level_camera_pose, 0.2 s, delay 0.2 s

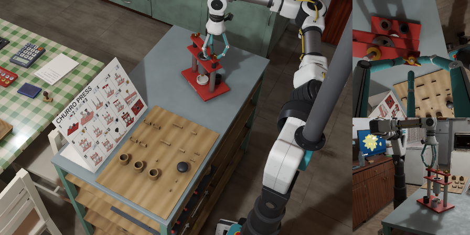R 161 1198 1300, 0 100 0, 16 0 -99, 29, tips 0 -21 200, 19 10 200, -18 10 200. Base. Camera 1461, 0 78 62, 100 0 0
R540799575500600500516500401029t500500500i500500500m500500500 B500500500

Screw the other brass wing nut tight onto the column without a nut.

R540800577500600500419500442028i498500500
